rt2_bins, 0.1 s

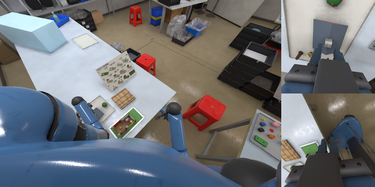R 364 -111 209, 11 4 -99, -69 -72 -11, 12. L 295 524 96, 0 0 -100, -39 -92 0, 36. Base. Camera 97 16 921, 51 12 -85, 23 -97 0

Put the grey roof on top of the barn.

0 128 128 128 128 128 128 221 129 128 122 128 128 130 157 128 128 128
